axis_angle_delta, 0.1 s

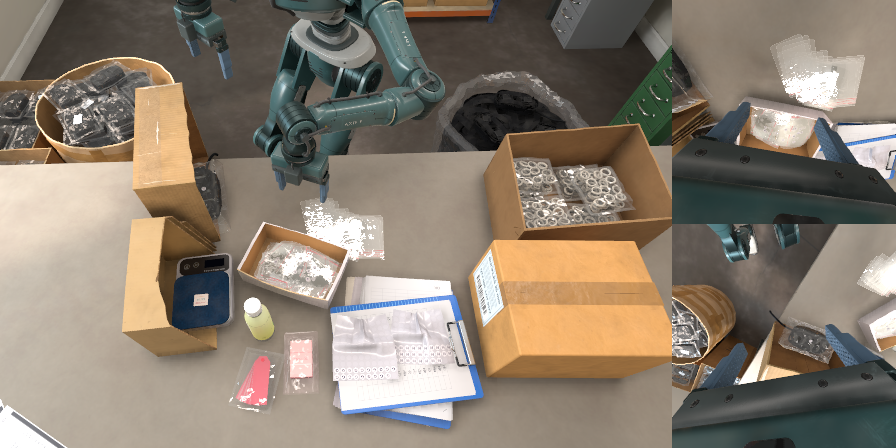R 413 57 317, 0 0 -100, 0 100 0, 110. L 469 404 184, -1 -1 -100, -38 93 0, 90. Camera 835 827 928, -40 -35 -85, -67 74 1

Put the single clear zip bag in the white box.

done
